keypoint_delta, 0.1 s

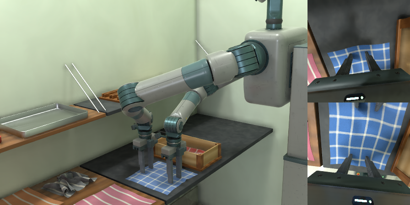R 67 797 1540, 0 100 0, 66 0 76, 51. L -64 799 1654, 0 100 1, 66 -1 75, 50. Base. Camera 816, -1 27 96, 100 4 0

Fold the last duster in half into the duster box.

R500504501 L500503500 B500500500
